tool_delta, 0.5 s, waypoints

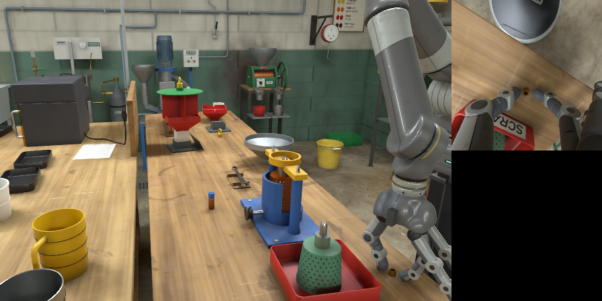R 359 462 642, 0 100 0, 66 0 -75, 24, tips 0 -25 176, 30 125 157, 0 22 178, -30 125 157. Camera 486, 0 30 95, 100 0 0

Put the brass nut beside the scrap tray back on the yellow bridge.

R500500500500500500476t500509500i500501500m500489500r500500500
